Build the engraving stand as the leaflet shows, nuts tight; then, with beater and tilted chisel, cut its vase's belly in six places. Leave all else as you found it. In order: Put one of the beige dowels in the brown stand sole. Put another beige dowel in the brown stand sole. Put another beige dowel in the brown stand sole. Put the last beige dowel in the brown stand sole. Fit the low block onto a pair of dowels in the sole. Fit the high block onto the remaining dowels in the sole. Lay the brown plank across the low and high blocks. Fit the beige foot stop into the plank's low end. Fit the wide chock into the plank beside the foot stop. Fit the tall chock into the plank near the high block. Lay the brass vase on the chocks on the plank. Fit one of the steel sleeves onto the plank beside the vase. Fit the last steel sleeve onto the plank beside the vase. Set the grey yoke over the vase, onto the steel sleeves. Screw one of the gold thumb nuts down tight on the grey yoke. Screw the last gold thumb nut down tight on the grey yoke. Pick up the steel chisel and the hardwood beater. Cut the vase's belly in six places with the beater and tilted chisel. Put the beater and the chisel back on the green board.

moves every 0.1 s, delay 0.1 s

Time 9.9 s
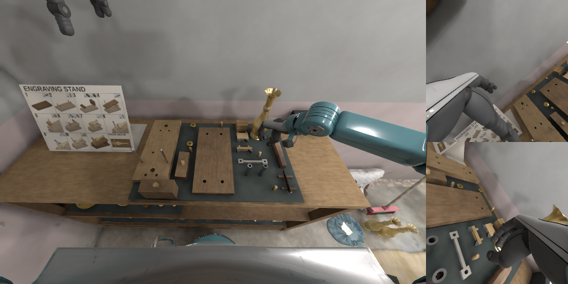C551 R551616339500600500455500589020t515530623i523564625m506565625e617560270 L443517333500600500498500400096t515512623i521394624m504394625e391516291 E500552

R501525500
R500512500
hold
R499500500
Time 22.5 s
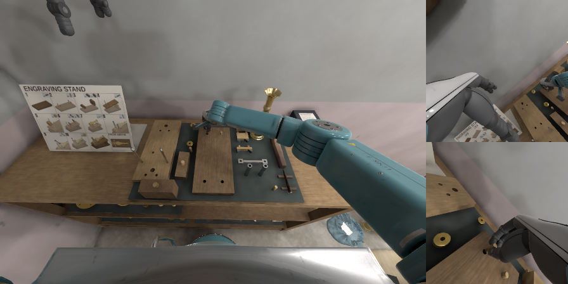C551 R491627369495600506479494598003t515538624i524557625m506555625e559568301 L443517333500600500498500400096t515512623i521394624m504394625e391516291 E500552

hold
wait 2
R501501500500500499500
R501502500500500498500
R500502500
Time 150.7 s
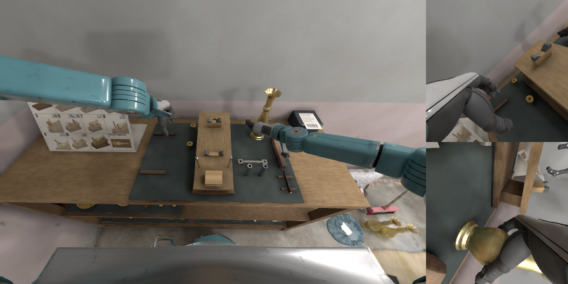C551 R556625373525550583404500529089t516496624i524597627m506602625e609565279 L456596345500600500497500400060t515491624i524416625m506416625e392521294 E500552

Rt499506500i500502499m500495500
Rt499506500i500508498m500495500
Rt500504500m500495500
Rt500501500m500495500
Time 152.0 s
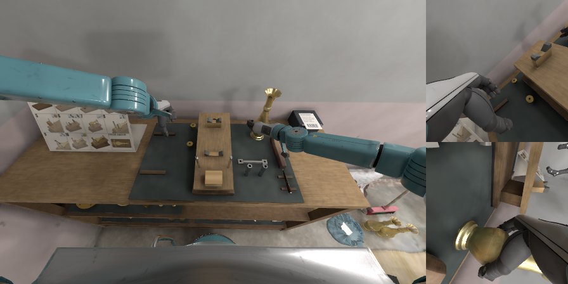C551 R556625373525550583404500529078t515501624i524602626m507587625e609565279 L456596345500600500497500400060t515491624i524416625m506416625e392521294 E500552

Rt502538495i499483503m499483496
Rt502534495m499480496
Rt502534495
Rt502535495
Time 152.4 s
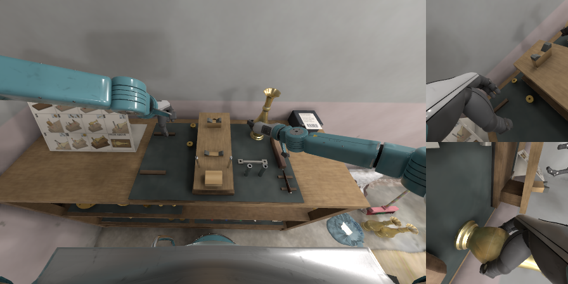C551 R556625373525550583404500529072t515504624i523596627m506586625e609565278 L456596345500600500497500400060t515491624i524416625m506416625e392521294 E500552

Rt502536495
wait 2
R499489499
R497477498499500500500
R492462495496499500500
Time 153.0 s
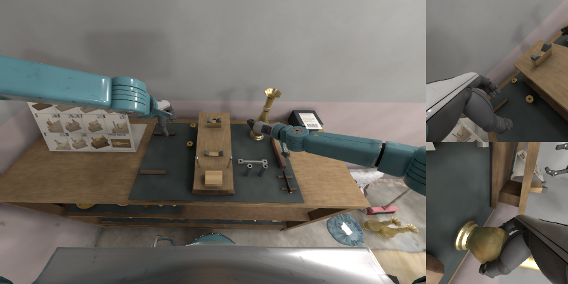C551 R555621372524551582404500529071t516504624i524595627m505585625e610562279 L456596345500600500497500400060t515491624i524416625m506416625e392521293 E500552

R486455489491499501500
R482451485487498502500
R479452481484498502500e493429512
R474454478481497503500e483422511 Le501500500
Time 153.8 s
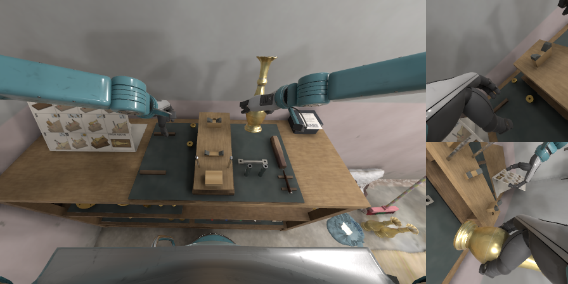C551 R539591358516579559402504522071t516504624i524595627m506585625e603515286 L456596345500600500497500400060t515491624i524416625m506416625e392521294 E500552

R490492491492500502500e476472501
R489492491492500501500e484482500
R488492491492499501500e490491501
R482493486488498502500e500505503
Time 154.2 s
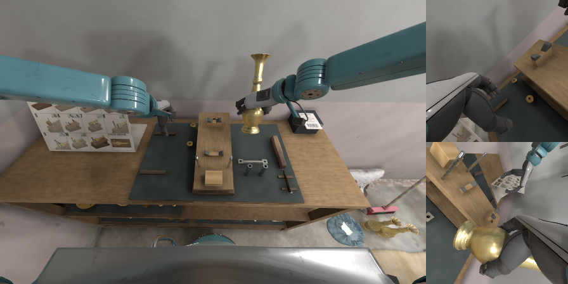C551 R534588354514587548402504520071t515504624i524595627m506585625e593503287 L456596345500600500497500400060t515491624i524416625m506416625e392521293 E500552

R471495476480497503500e509526509 L500500500
R463497469473496504500
R461498467471496505500
R459501466471495506500
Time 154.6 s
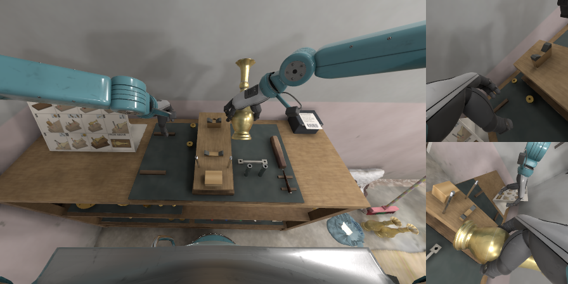C551 R521588343508598521401505515071t515504624i524595627m506585625e594511290 L456596345500600500497500400060t515491624i524416625m506416625e392521293 E500552

R460507467471496505500
R462513469473496505500e473526520
R465517473475497504500e474531518
R472518479481497503500e480536514
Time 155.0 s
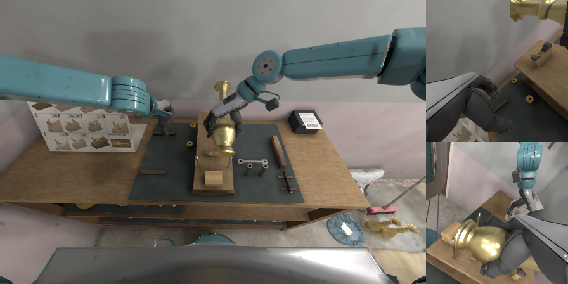C551 R502592327499597476400501507071t510505624i524595627m506586625e583525301 L456596345500600500497500400060t515491624i524416625m506416625e392521293 E500552

R483521487488498502500t508536496m500483497e486530509
R493518493494500501500t514535496i499492501e493518504
R499511495t516535496m499482496e499507501
hold
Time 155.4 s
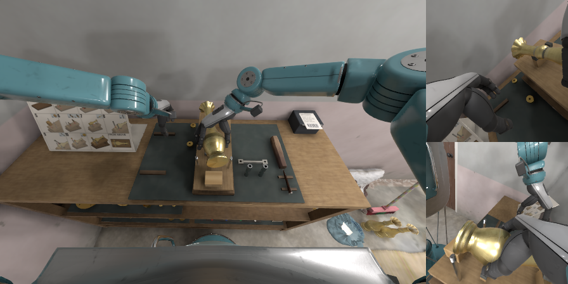C551 R498599323498593464400500504071t515504624i523595627m507585626e579535304 L456596345500600500497500400060t515491624i524416625m506416625e392521294 E500552

R500499501
Rt503537495i499492501m499485496
hold
R500499500501500500500
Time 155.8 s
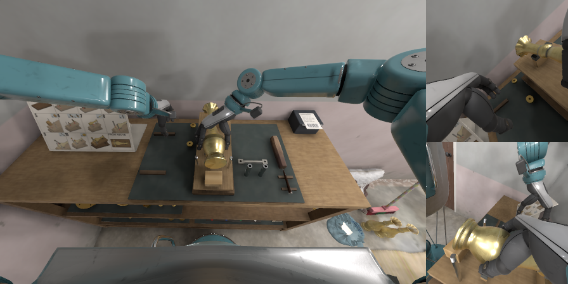C551 R498599323498594465400499505071t517504624i522595627m506584626e579534303 L456596345500600500497500400060t515491624i524416625m506416625e392521293 E500552

hold
hold
R501499500502501500500t502537495i501492501
R501499500503501500500
R500500501503501500500
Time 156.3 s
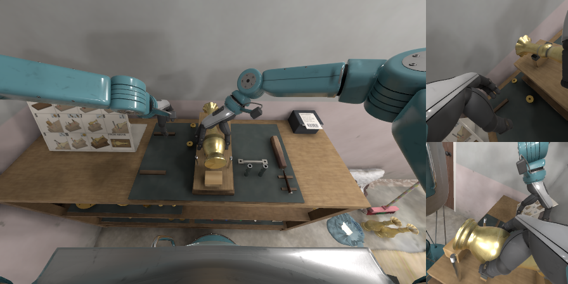C551 R498599323498594466400499506071t516504624i523595627m506585626e580534303 L456596345500600500497500400060t515491624i524416625m506416625e392521293 E500552

R500501501504501500500
R500502501506502500500
R501502501507503501500
R500502500508503501500
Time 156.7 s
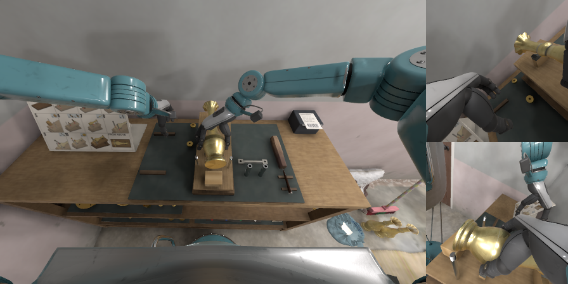C551 R498600324497596473400499508071t516504624i523595627m506585626e581532302 L456596345500600500497500400060t515491624i524416625m506416625e392521293 E500552

R500502500509502500500
R500503501508502500500
R500503501506502501500
R501505501504502501500t502536495
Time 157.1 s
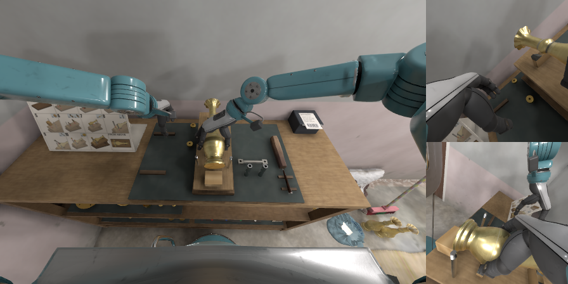C551 R498602325496599484401498511071t516504624i523595627m506585626e583529301 L456596345500600500497500400060t515491624i524416625m506416625e392521293 E500552

R501507501
R500509500501500500500
R499508501e495501502
R500506500e497500501
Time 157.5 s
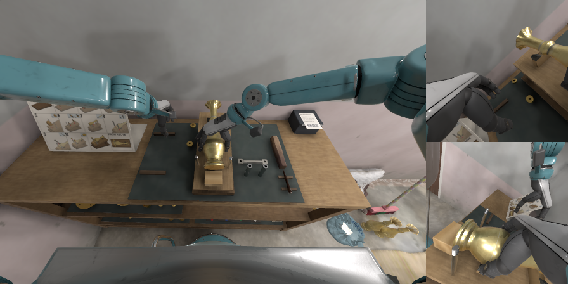C551 R498606325495599487401496512071t515504624i523595627m506585626e582531302 L456596345500600500497500400060t515491624i524416625m506416625e392521293 E500552

R500504499
R500502498500500500500
R500501497499500500500
R500500498498500500500
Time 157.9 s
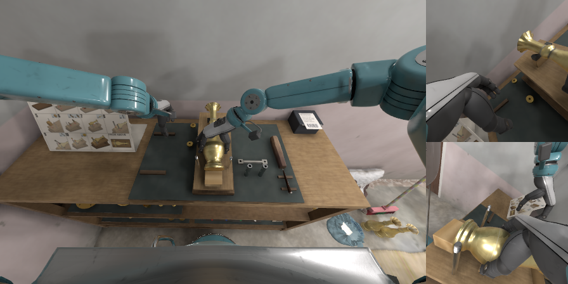C551 R498608325495599487401496512071t515504624i523595627m506585626e582531302 L456596345500600500497500400060t515491624i524416625m506416625e392521294 E500552

R500500499498500500500
R500499500498500500500
hold
R500499500499500500500
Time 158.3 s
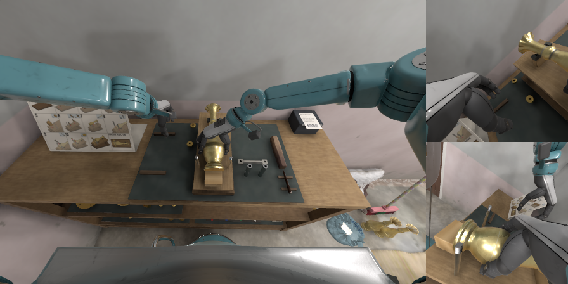C551 R498608324495598483401497512071t515504624i523595627m506585626e582533302 L456596345500600500497500400060t515491624i524416625m506416625e392521294 E500552

hold
hold
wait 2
R500501500t502519500i500496501m500492499
Rt501500500i500501500m500499500
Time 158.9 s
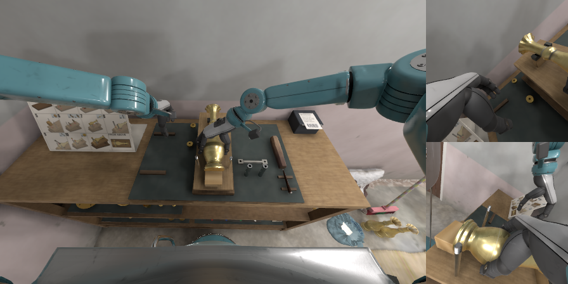C551 R498608324495598482401497513071t515504624i523595627m506585626e582533302 L456596345500600500497500400060t515491624i524416625m506416625e392521294 E500552

Rt500499500m500501500
Rt499499500i500502500m500501500
Rt500499500m500502500
Rt500498500m500503500
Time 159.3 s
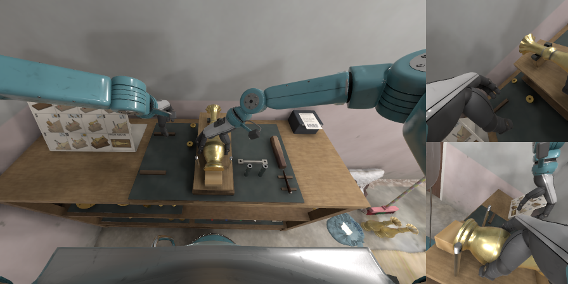C551 R498609324495598482401497512076t515501624i523596627m506587626e582533302 L456596345500600500497500400060t515491624i524416625m506416625e392521294 E500552

Rt500489500i500505499m500512500
Rt501485498i500508498m500518500
Ri501509497
Rt500496499m500508499
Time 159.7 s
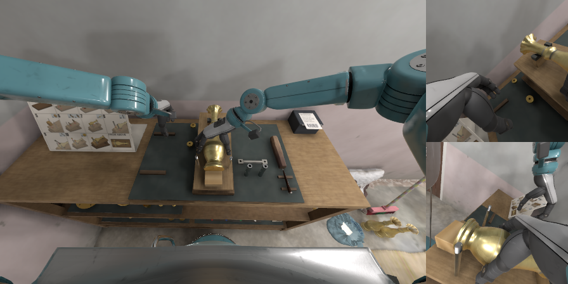C551 R498609324495598483401497512096t515487623i523602625m506604626e582533302 L456596345500600500497500400060t515491624i524416625m506416625e392521294 E500552

Rt500501500
Ri500503499
hold
hold
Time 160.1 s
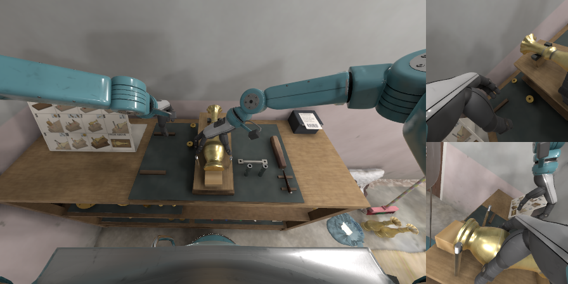C551 R498609324495598483401497512096t515487623i524603625m506606625e582533302 L456596345500600500497500400060t515491624i524416625m506416625e392521294 E500552

hold
hold
L500501500
R500501500e498499500 Le500499500
Rt500501500e497497499 Le502497500
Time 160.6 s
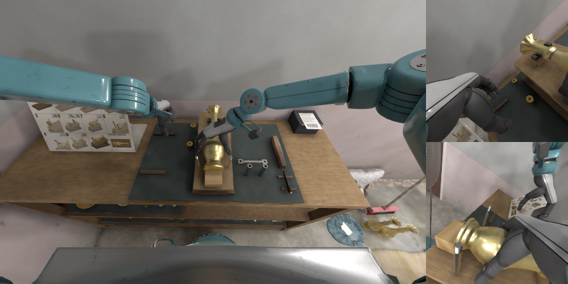C551 R498609325495598483401497512096t515488623i524604625m506606625e582534302 L456597345500600500497500400060t515491624i524416625m506416625e392521294 E500552

Re496496499 Le503494501
Re496496498 Le503492501
Rt499502500e495496498 Le504492501
Rt499500499e495496498 Le504491501
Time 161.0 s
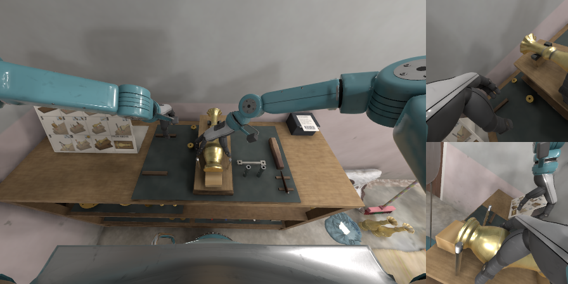C551 R498616327495598482401497512096t515488622i524604625m506606625e580539303 L456604347500600500497500400060t515491624i524416625m506416625e394525296 E500552

Rt499498499e495496498 Le504492501
Rt499497498e496496498 Le503493501
R500500500t499497499e496496498 L500500500e502494500
R500499500e498497498 Le502495501
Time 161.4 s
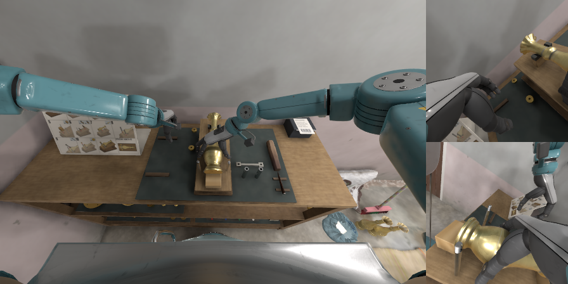C551 R498623328495598482401497512096t514485620i524604625m506606625e579544304 L456611349500600500497500400060t515491624i524416625m506416625e395529298 E500552

L500499500
Rt501503502
hold
Rt501503502
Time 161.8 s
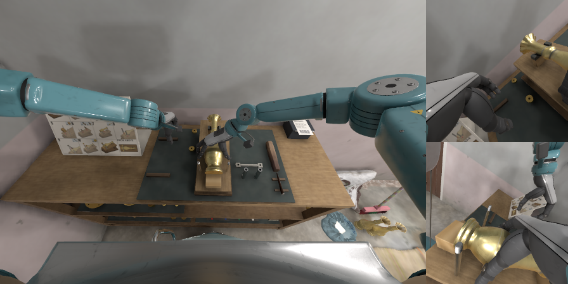C551 R498624329495598482401497512096t514485621i524604625m506606625e579545304 L456612349500600500497500400060t515491624i524416625m506416625e396530299 E500552

R500500500t501503501
hold
R500495499t500508502i500495501m500494500 L500495501
R500485498t500502501i500489500m500489500 L500486501
R499473497i500490500m500488500 L500477500
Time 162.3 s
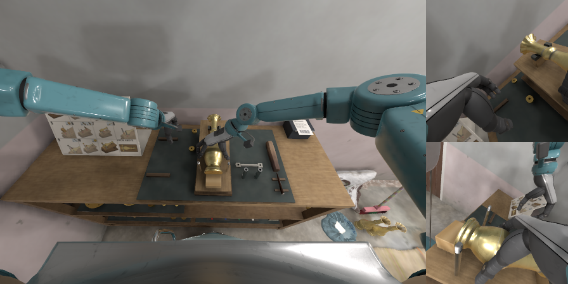C551 R498624328495598483401497512096t516489623i524602625m506605625e579544304 L456611349500600500497500400060t515491624i524416625m506416625e396529299 E500552

R500462497i500494499m500488500 L500471499
R506457497i500493499m500488500e511468495 L500471500499501500500
R516458496502499499500i500490500m500488500 L500477500
R528468495504498499500i500489500m500488500 L500486500
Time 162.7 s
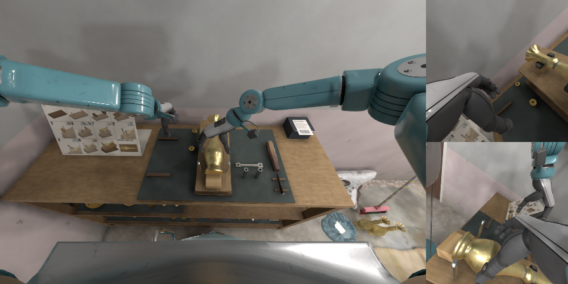C551 R499609327495598483401497512084t516490624i523590626m506589625e582534303 L456600349500600500497500400060t515491624i524416625m506416625e394523296 E500552

R541484493506496498500i500489500m500488500 L500495500500500500500
R549497491507496498500i500489500m500489500
R551502491507496498500i500495500m500495500e540498474
R546511492506496498500i500494500m500497500e534503476
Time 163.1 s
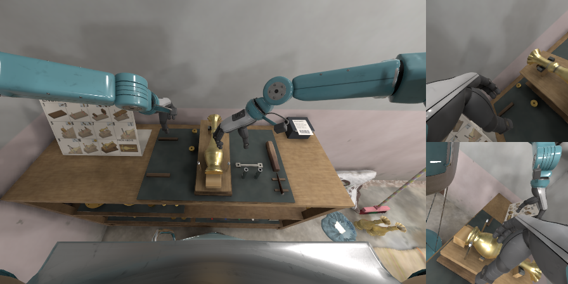C551 R517601324498600493400498507069t515490623i523574626m506572625e601527292 L456597349500600500496500400060t515491624i524416625m506416625e393522295 E500552

R539524493505497498500t500515503i500496499m500496499e525510482
R527539495503498499500t500506501i500497500m500499500e514518491 Le501497500
R513547498t500509500e501523502
R504548500501499499500t500508499
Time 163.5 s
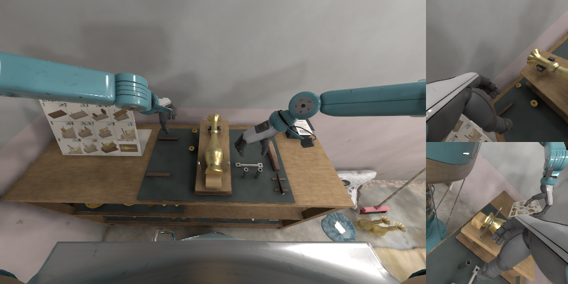C551 R532613321500600499400500504057t515498625i523570625m506570625e607534287 L456597349500600500496500400060t515491624i524416625m506416625e393521295 E500552

R501545500t500510499
R500537500t500511500
R500528500t500513500
R500517500t500514500
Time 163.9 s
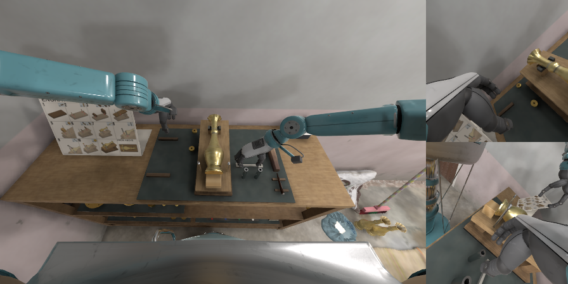C551 R532631321500600500400500503046t516510624i523570626m506571625e605544290 L456597349500600500496500400060t515491624i524416625m506416625e394521295 E500552

R500507500t500508499i500496499m500496499
Rt501522495i499488497m500489496
Rt499503500i500501500m500501500
Rt500507499i500499500m500499500
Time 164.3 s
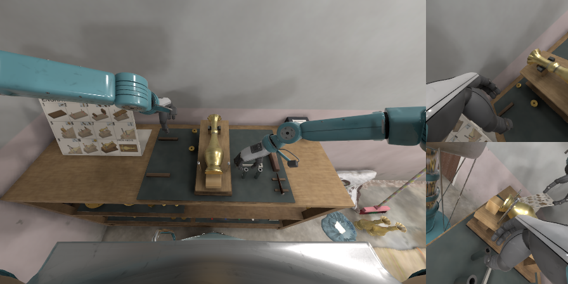C551 R532634321501600500400501503027t516524623i523566625m506566624e604545290 L456597349500600500496500400060t515491624i524416625m506416625e394521295 E500552

Rt499493502i501507501m500506502
hold
hold
R500508500
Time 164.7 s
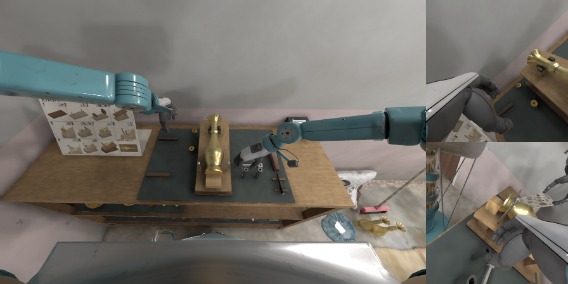C551 R532634321501600500400501503030t515524624i524570625m506569625e604545290 L456597349500600500496500400060t515491624i524416625m506416625e394521295 E500552

R500517499500501501500
R499519499e495513502
R499516500e495509502
R500510500e497506501
